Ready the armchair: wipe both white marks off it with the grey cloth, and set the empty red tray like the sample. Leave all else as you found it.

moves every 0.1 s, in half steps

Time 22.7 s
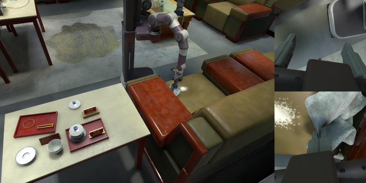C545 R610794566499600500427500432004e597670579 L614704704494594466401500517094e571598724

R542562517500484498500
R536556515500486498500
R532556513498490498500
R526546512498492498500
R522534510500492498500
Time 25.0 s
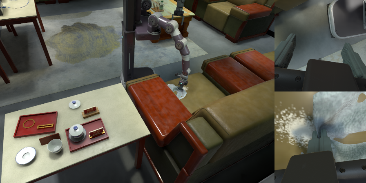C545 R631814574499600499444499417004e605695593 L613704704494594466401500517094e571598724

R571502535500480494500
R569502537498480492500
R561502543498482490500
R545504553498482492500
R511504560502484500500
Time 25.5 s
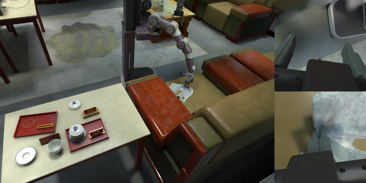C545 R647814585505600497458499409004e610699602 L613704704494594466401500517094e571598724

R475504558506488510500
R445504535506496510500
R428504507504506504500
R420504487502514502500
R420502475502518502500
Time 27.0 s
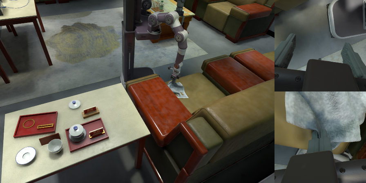C545 R609799581501600499437500423004e600673588 L613704704494594466401500517094e571598724

R486412500502510502500
R484402500502512502500
R482394500502512500500e468402515 Le500502500
R482394500500510500500
R482394500500510500500
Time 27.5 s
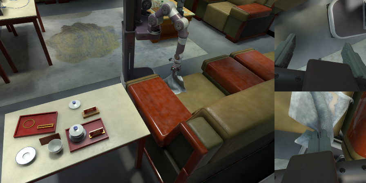C545 R604774581501600500430500429004e594649590 L613704704494594466401500517094e570598724

R484396500502512502500
R484396498502512502500
R484394498500512502500
R482394500500512502500
R484394500502512500500
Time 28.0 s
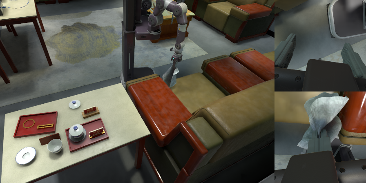C545 R600747580500600499423500436004e585623595 L614704704494594466401500517094e571598724

R484394500502510500500
R484394498500510502500
R482394498500512502500
R482394498502512502500
R484394498502512500500
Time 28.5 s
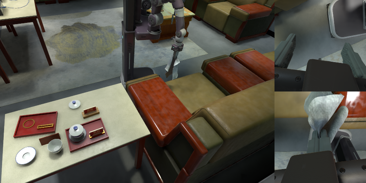C545 R596720580500600500418500443004e572603606 L613704704494594466401500517094e571598724

R484398500500512500500
R486414500500510502500
R488434500502506502500
R494462500
R498484500500502500500
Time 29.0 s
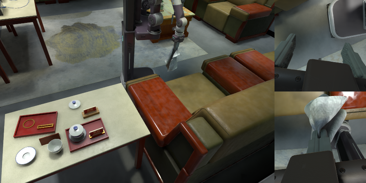C545 R592701580500600500414500449004e562593616 L613704704494594466401500517094e570598724

hold
hold
hold
hold
hold
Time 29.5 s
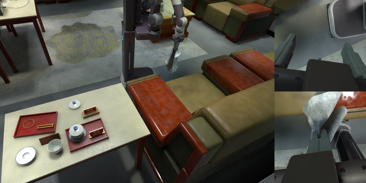C545 R592700580500600500414500449004e561593616 L613704704494594466401500517094e570598724

hold
hold
hold
hold
hold
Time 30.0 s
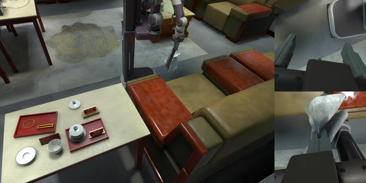C545 R592700580500600500414500449004e562593616 L613704704494594466401500517094e570598724

hold
hold
B496499498
B486495494
B472491488
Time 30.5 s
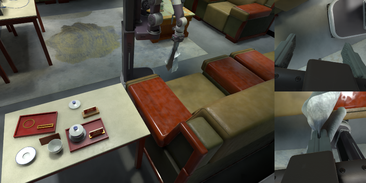C545 R591700579500600500413499450004e559593615 L612704703494594466402500518094e569598722

B460487482
B449484477
B443482475
R500500500 B441481474
B442481474
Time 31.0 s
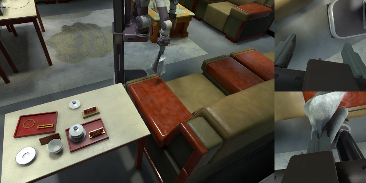C545 R561700563500600500410500456004e530593600 L592704685492594467403500525094e548598706

B448483476
B455486480
B467490485
B481494492
B491497496
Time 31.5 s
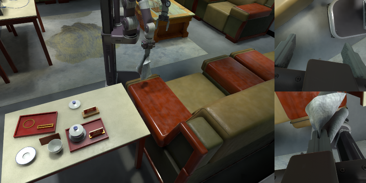C545 R530700549501600500407501463004e506593590 L570703669490594468405501532094e531598695

B490494495
B478488489
B464482482
B454477477
B447473474
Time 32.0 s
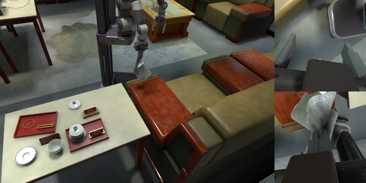C545 R512700540500600500405500467004e489593581 L557704657488594468407500536094e519598685

B443472472
B445473473
B450475475
B458479479
B469485484
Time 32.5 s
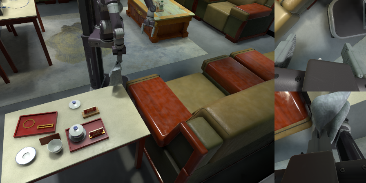C545 R474701523501600500403501476004e456593567 L530704636485594470411500545094e495598668

B482491491
B493495496
B494491496
B488481492
B479469487
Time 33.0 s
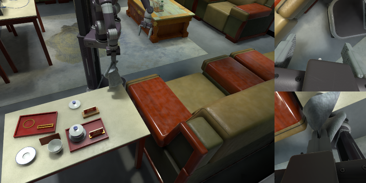C545 R466700519499600499402499479004e446593562 L524705630483594469412500547094e489598661

B472460482
B466453479
B464449477
B463447477
B464448477
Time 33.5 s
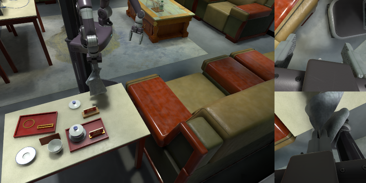C545 R435701494500600500401500486004e420593539 L502704600482594471416500554094e470598635

B466452479
B470457481
B476465484
B483475489
B491487494
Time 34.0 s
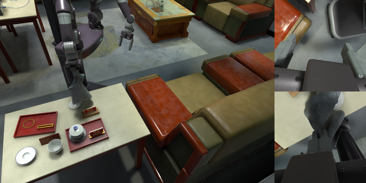C545 R410701477501600500400501492004e397593522 L483704578480594473419500559094e453598615

B496493497
B495489495
B489478491
B483465486
B478454482
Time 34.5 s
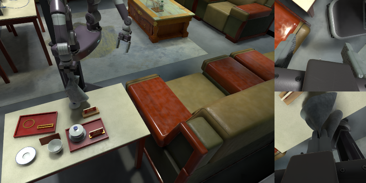C545 R400700469500600499400500495004e388593514 L476704568479594472421500561094e446598605

B474447479
B472443478
B471442477
B472444477
B473447478
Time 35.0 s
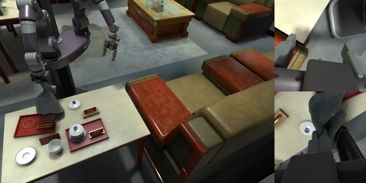C545 R367701444500600500400500503004e360593491 L451704537477594475426500567094e425598577

B477454481
B482464486
B488475490
B494488495
hold
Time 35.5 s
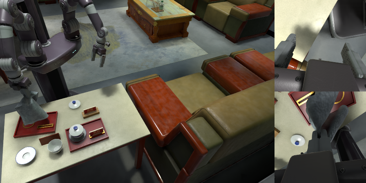C545 R346701431500600500400500508004e342593479 L435704521476594476429500571094e412598562

hold
hold
hold
hold
hold
